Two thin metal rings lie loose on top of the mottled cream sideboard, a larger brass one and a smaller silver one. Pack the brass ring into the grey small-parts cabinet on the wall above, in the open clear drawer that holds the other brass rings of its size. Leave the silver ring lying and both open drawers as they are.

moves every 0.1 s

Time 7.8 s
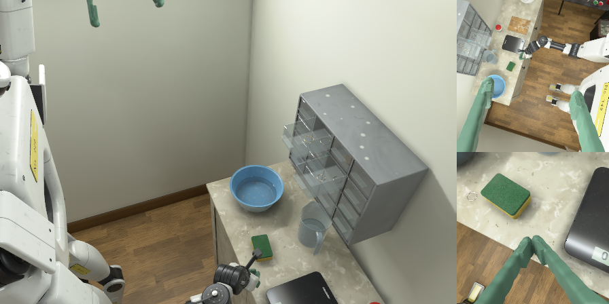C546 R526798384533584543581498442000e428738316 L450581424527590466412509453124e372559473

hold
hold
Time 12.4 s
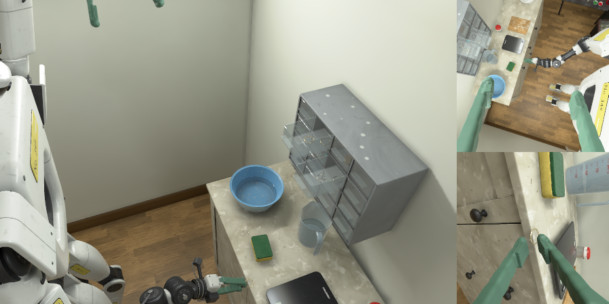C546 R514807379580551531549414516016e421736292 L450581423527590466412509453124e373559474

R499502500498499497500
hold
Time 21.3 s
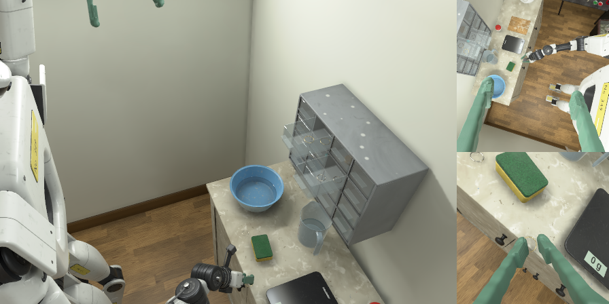C546 R519802382553579532584457467016e427735295 L450581424527590466412509453124e373559474

R496501498490492485500
R496503498490491485500
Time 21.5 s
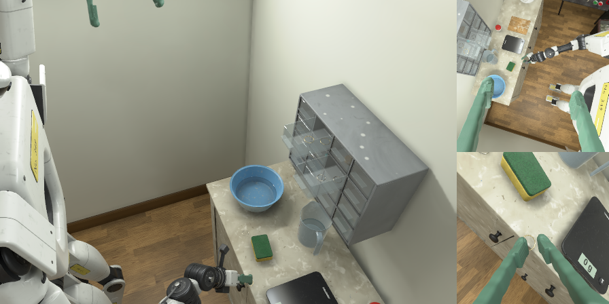C546 R518802381559575530580446476016e427734292 L450581423527590466412509453124e373559474

R496505498491491485500
R496506497491492485500
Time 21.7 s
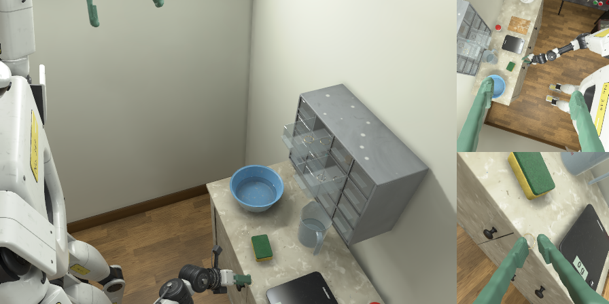C546 R517803381565570529575436486016e428733290 L450581424527590466412509453124e373559474

R495506498491492485500
R495505498490492485500
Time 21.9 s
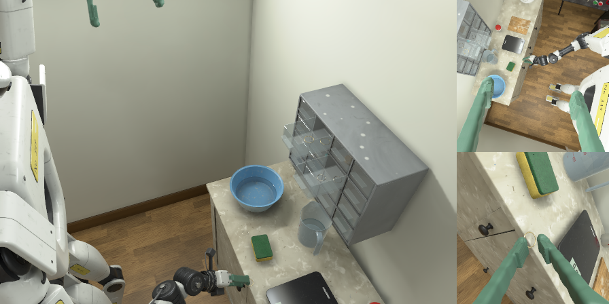C546 R516804381571565529569427495016e428733290 L450581424527590466412509453124e373559474

R495506498490492486500
R495506499491492487500
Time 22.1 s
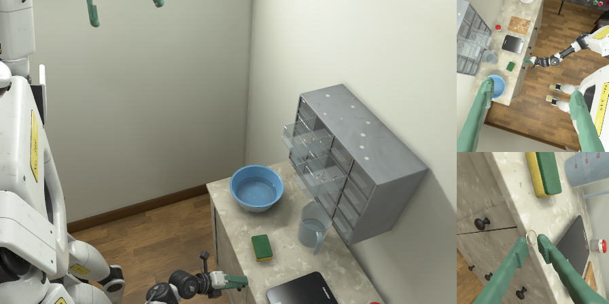C546 R515806380575559529561421504016e427734290 L450581424527590466412509453124e373559474

R496506498492493487500
R496504498494495490500
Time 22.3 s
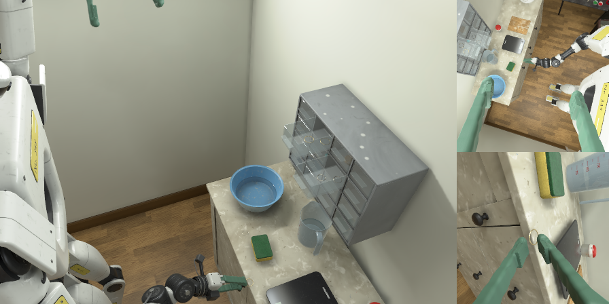C546 R514807380579554530553416513016e427734291 L450581424527590466412509453124e373559474

R497502499496497493500
R499501500498498497500
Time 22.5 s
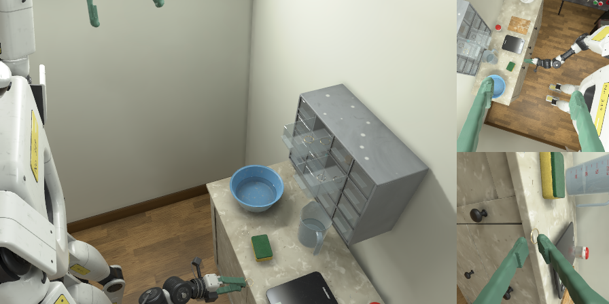C546 R513807379581550530548414517016e426735292 L450581424527590466412509453124e373559474

hold
R500500500500500500500
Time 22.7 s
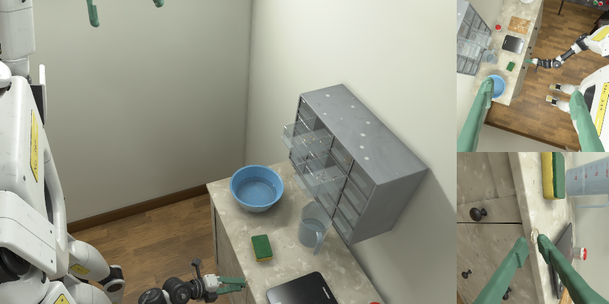C546 R513807379581550530547413518016e426734292 L450581424527590466412509453124e373559474

hold
R500501501
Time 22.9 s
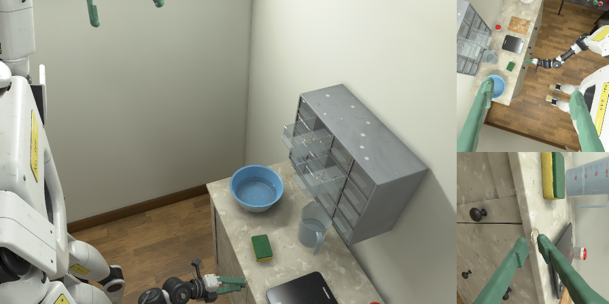C546 R513807379581550530547413518016e426735292 L450581424527590466412509453124e373559474

R504504502
R508507503
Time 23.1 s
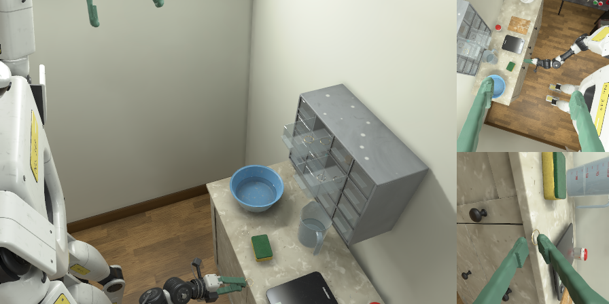C546 R514809380581550530547413518016e426735293 L450581423527590466412509453124e373559474

R510507504
R511506504
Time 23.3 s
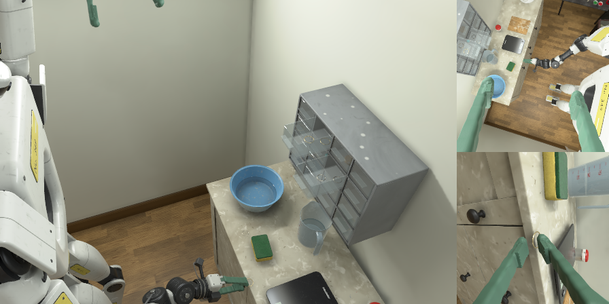C546 R516810381581550530547413518016e427735295 L450581424527590466412509453124e373559474

R510504504
R508502504
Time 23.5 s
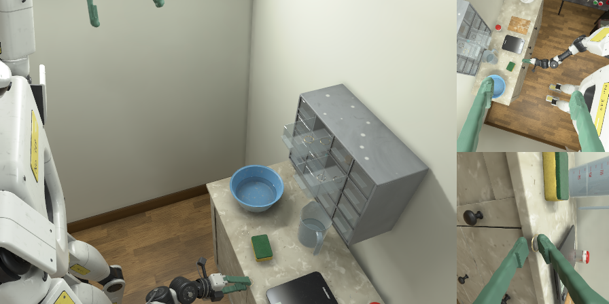C546 R518811382581550530547413518016e428735297 L450581424527590466412509453124e373559474

R505500502
hold
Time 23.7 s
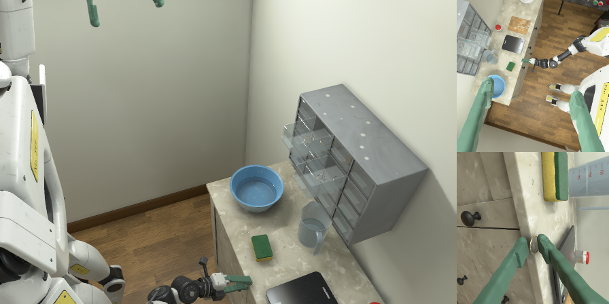C546 R519811382581550530547413518016e429735298 L450581424527590466412509453124e373559474

hold
R500500499500500500484
hold
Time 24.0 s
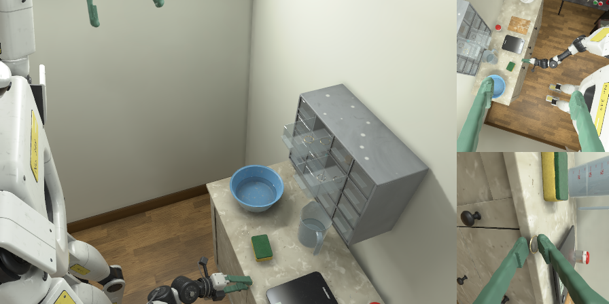C546 R519811382581550530547413518016e429735298 L450581424527590466412509453124e373559474

hold
hold
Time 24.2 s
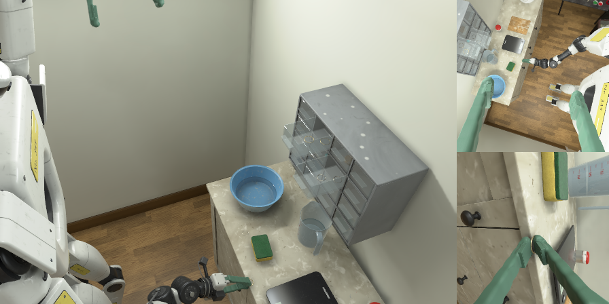C546 R519811382581550530547413518003e429735297 L450581424527590466412509453124e373559474

hold
R500501500
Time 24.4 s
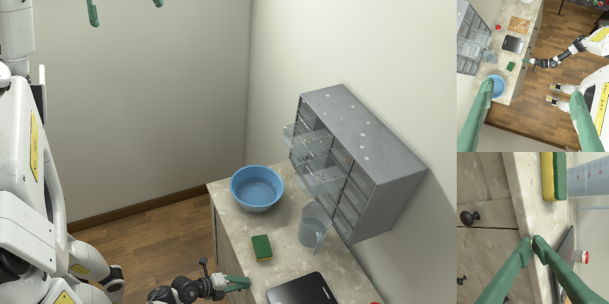C546 R519810382581550530546413517001e429735297 L450581424527590466412509453124e373559474

hold
hold
R500497500
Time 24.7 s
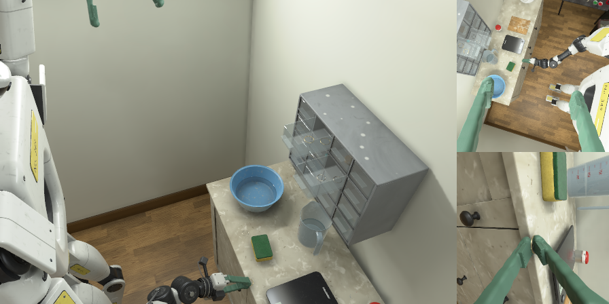C546 R519810382581550530546413517001e429735297 L450581424527590466412509453124e373559474

R499492500
R499488500
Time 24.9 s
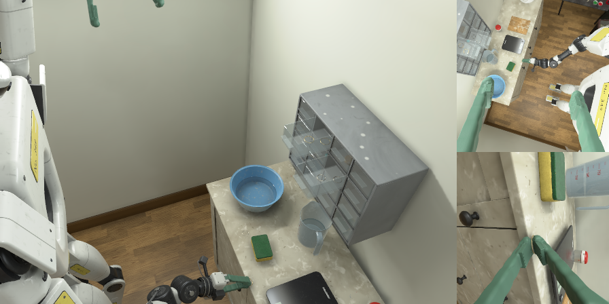C546 R519809382581550530547413518001e429735296 L450581424527590466412509453124e373559474

R500487500
R503485501
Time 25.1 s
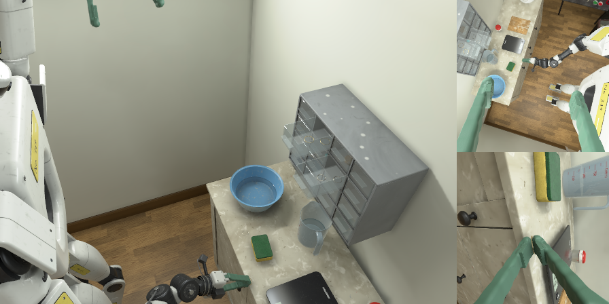C546 R519806382581550530547413518001e429734295 L450581424527590466412509453124e373559474

R504486501
R503491501
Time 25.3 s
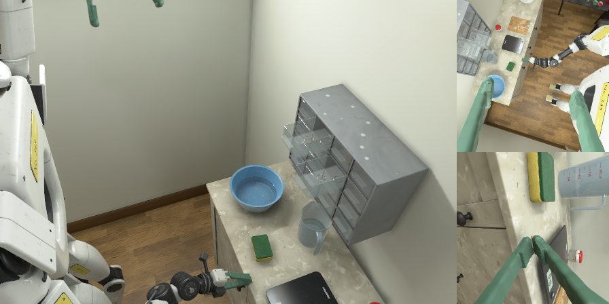C546 R520803382581550530547413518001e430734294 L450581423527590466412509453124e373559474

hold
hold
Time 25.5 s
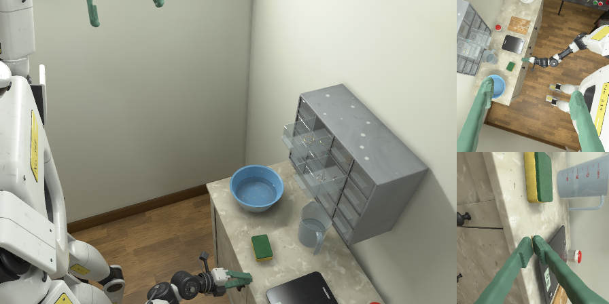C546 R520802382581550530547413518001e430733293 L450581424527590466412509453124e373559474

hold
R502493503500498501500
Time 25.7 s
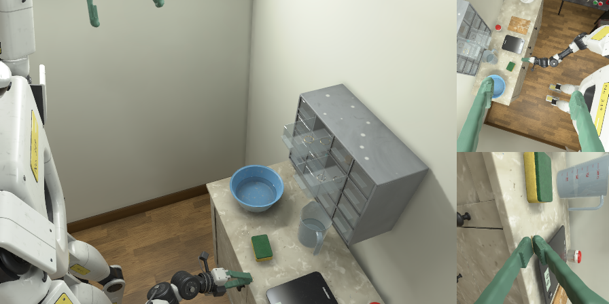C546 R520802382581550530547413518001e430733293 L450581424527590466412509453124e373559474

R505484506499496502500
R508472510498494504500
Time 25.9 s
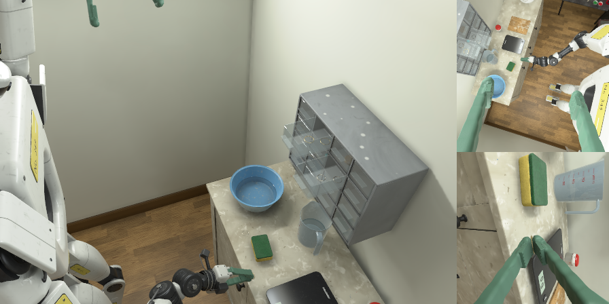C546 R522797384579552533548414520001e432732292 L450581424527590466412509453124e373559474

R510464513497492506500
R512457516496490507500e528477485
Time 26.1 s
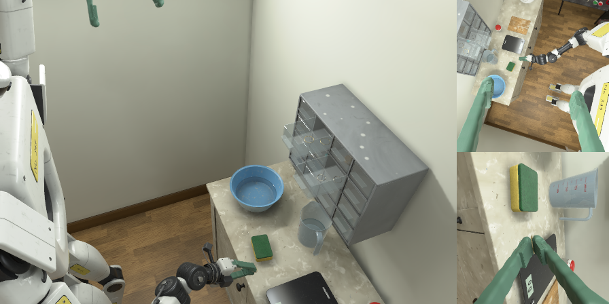C546 R524789387575556536550417525001e436729289 L450581423527590466412509453124e373559474

R512455516496489507500e530476487
R511455516496489507500e535471490
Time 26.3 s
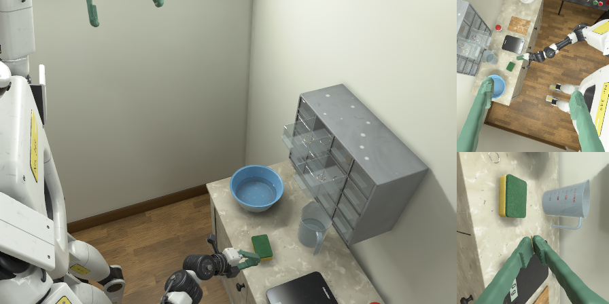C546 R526779391569560540551420531001e442724286 L450581424527590466412509453124e372559474

R509457515496489507500e541466494
R509456514496490507500e544460499
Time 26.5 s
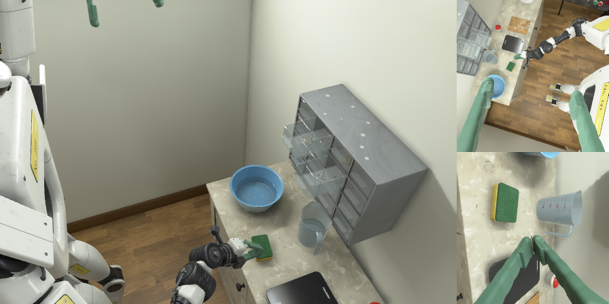C546 R528772393565563542552422536001e451717285 L450581423527590466412509453124e373559474

R507458513496490508500e543459505
R507455513496491507500e538464511
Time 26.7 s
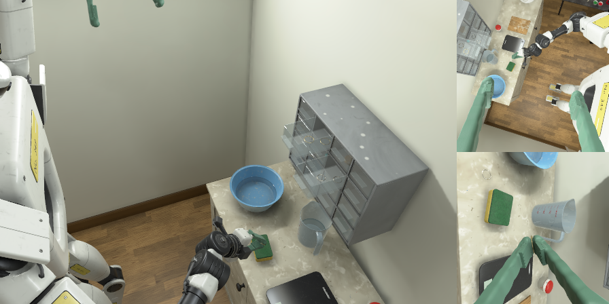C546 R530763396560566545552425541001e459709286 L450581423527590466412509453124e373559474

R507453512496493507500e532471518
R506451513497496506500e528475524
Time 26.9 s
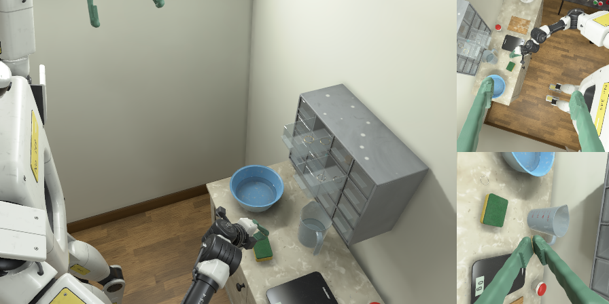C546 R531750399554571546553429546001e466703289 L450581424527590466412509453124e373559474

R506448514498500504500e528472527
R505449514498502503500e528470529
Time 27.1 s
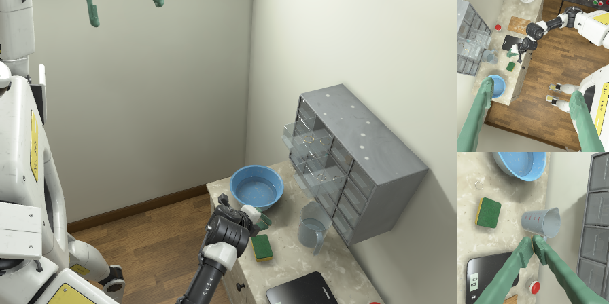C546 R532739402553572545555431547001e471697293 L450581423527590466412509453124e373559474

R504449514498503502500e526469531
R503448514498503502500
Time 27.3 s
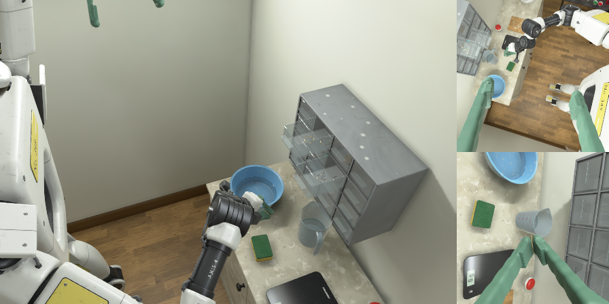C546 R533728405553573544556431546001e477691299 L450581424527590466412509453124e373559474

R502449513499503502500e523463531
R500450512499503502500e523451526
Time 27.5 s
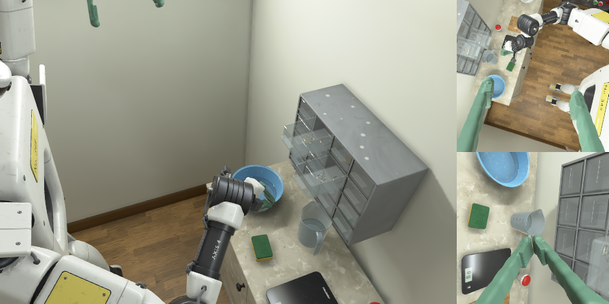C546 R533718407553574542558432545001e481684305 L450581424527590466412509453124e373559474

R500449512498504502500e522438521
R500446512498503502500e517430520
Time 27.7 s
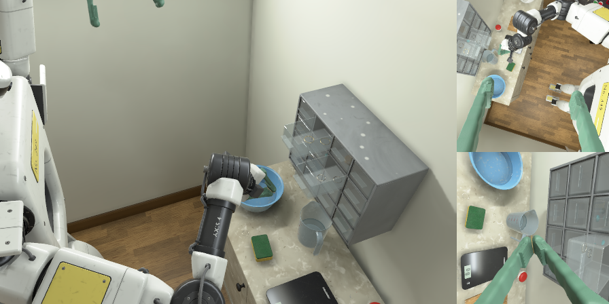C546 R534706410554574540559433544001e486671310 L450581423527590466412509453124e373559474

R500448511498503502500e511430518
R500449512499503502500e506432517
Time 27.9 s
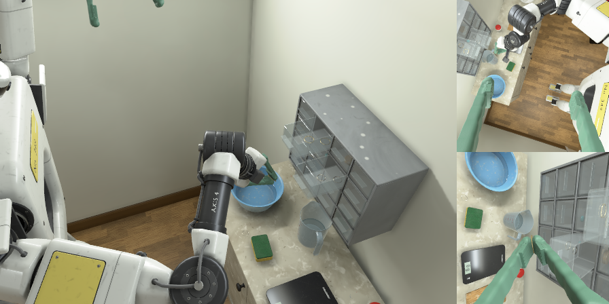C546 R533695413554575538561434544001e488656313 L450581424527590466412509453124e373559474

R500448512499503502500e501432517
R501448512499503502500e495433517
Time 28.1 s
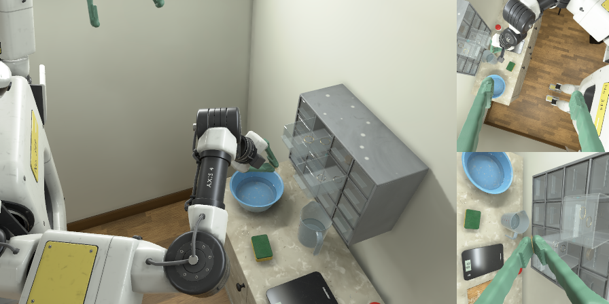C546 R534684415553576537563435543001e489642317 L450581424527590466412509453124e373559474

R503447513499504502500e490434518
R508450514499505502500e485437522
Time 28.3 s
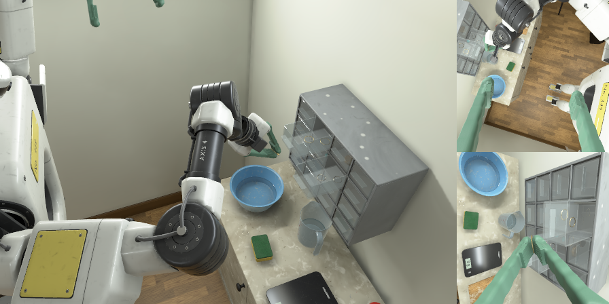C546 R535673418553577535565436541001e487628321 L450581423527590466412509453124e373559474

R520459516498507502500e482444532
R531468519499509502500e479453541
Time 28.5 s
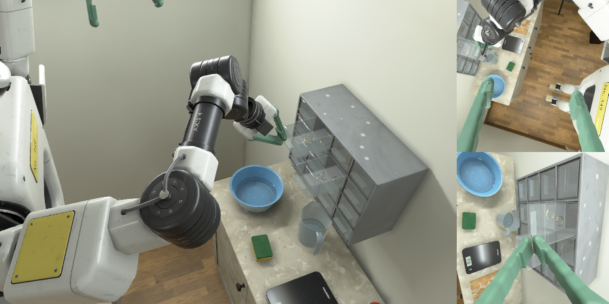C546 R540665421554579530569438538001e483615327 L450581423527590466412509453124e373559474

R537483518499511502500e480467547
R538493515499511501500e481479548
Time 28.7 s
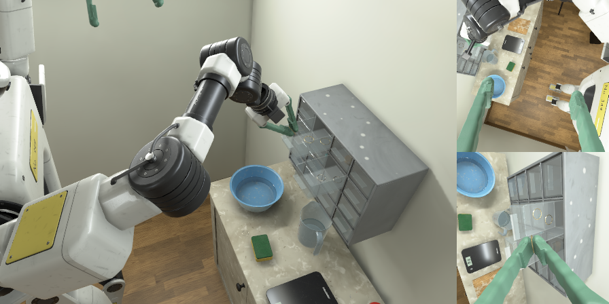C546 R547662425554580525573440533001e478607337 L450581424527590466412509453124e372559474

R531500511499508501500e485490542
R522499508500506500500e488495531
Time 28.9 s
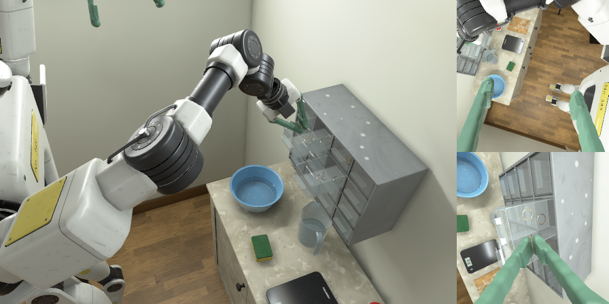C546 R553661427554581522575441530001e475605347 L450581424527590466412509453124e373559474

R511501503e494498517
hold
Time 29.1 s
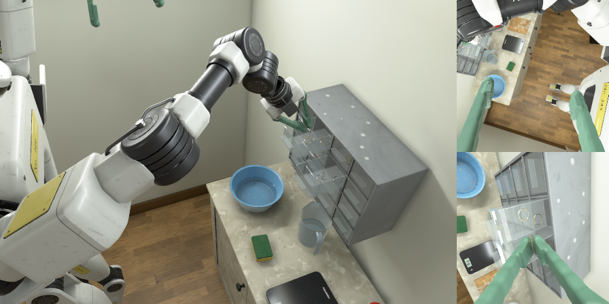C546 R555661428555581521576441528001e473605351 L450581424527590466412509453124e373559474

hold
hold
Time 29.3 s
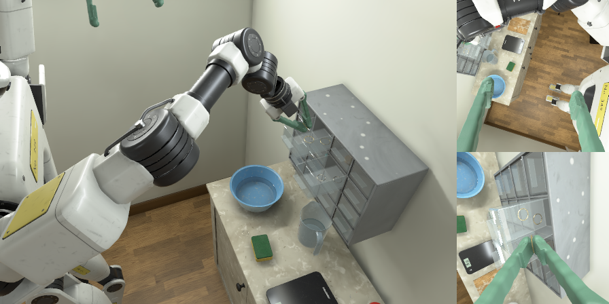C546 R555661428555581521576441528001e473604351 L450581423527590466412509453124e373559474

hold
R500501501
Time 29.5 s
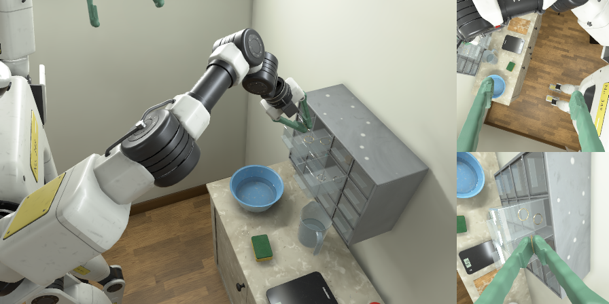C546 R555662428555581521576441528001e473605351 L450581424527590466412509453124e373559474

R500500501
R500500501
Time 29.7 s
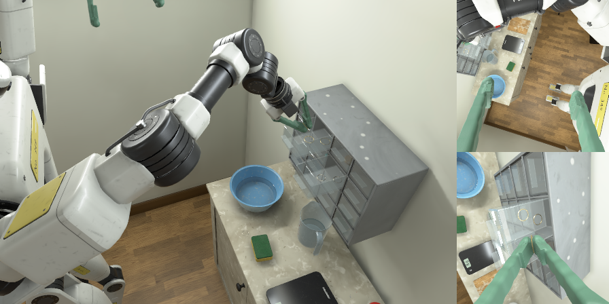C546 R555662428555581521576441528001e473605351 L450581424527590466412509453124e373559474

hold
hold
R501501500
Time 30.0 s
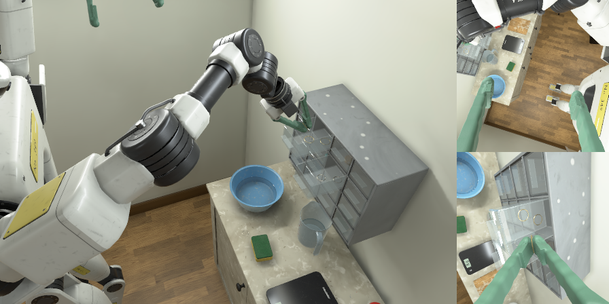C546 R555662428555581521576441528001e473605351 L450581423527590466412509453124e373559474

hold
R502502501
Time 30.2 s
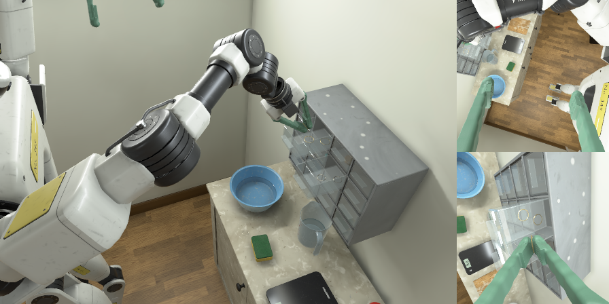C546 R556662428555581521576441528001e473605351 L450581424527590466412509453124e373559474

R506506502
R513514505499500500500
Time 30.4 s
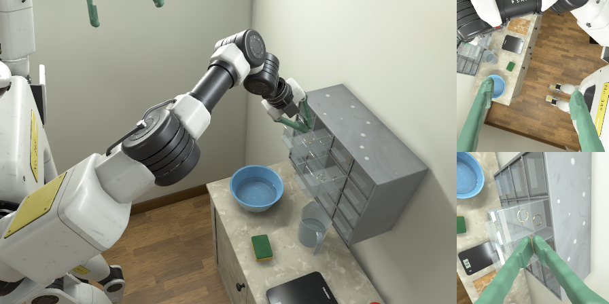C546 R557663428555581521576441528001e473606352 L450581423527590466412509453124e373559474

R519521507
R522525509
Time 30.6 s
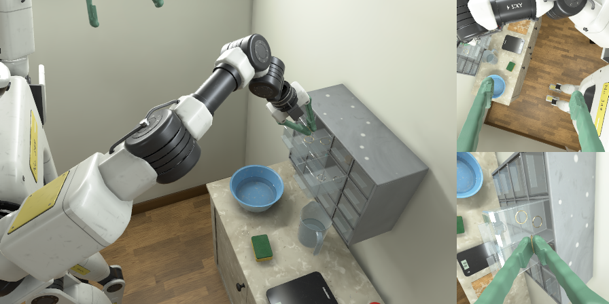C546 R560667430555581520576442528001e473610357 L450581423527590466412509453124e373559474

R521525508
R517522506
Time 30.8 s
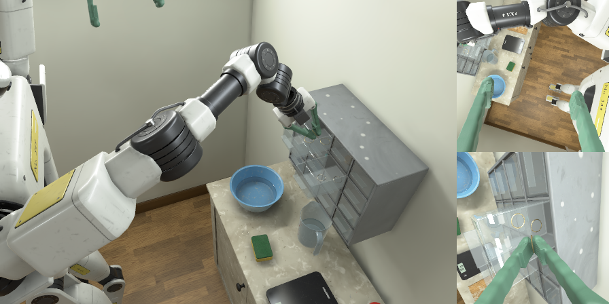C546 R565673432555581520576442529001e473615362 L450581424527590466412509453124e373559474

R512518504
R507515503
